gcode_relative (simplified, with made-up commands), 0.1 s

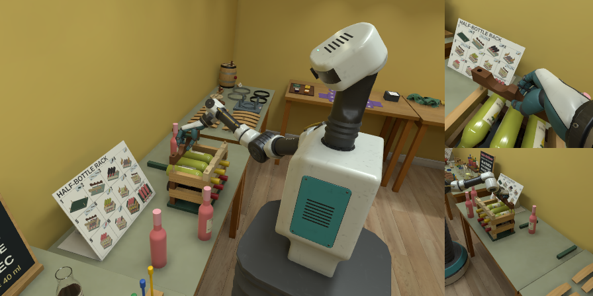R 626 -369 254, 1 40 -92, 94 31 15, 19, tips 15 31 124, 21 66 125, 4 63 125, -12 61 121, -27 63 109. Base. Camera -26 596 902, 38 -79 -48, -88 -47 7

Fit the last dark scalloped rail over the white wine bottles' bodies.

G91 G1 X-0.6 Y0.4 Z-3.8 A0.0 B0.0 C0.0 S4.0
